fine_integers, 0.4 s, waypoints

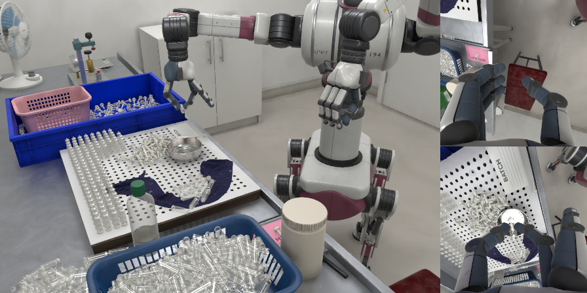R 513 -477 183, 0 0 -100, -45 89 0, 6, tips 0 -16 145, 23 88 141, 0 8 146, -23 89 140. L 614 5 228, 20 -8 -98, -74 64 -21, 29, tips 0 24 145, 23 -23 147, 0 -23 147, -23 -23 147. Camera 1611 30 676, -83 -29 -48, -31 95 -4
51286,-47678,18308,7250,-30559,-21,613,0,-1570,14450,2303,8806,14067,0,813,14551,-2303,8888,14012,61429,537,22752,-12420,27095,-2430,2928,0,2441,14483,2303,-2257,14675,0,-2258,14675,-2303,-2258,14675

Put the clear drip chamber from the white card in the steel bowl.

55649,-46011,20398,14098,-28084,-5,2,0,-419,14014,2303,8771,14089,0,-781,13754,-2303,8958,14000,61432,538,22739,-12421,27102,-2430,2858,0,2434,14506,2303,-2294,14685,0,-2295,14684,-2303,-2295,14684
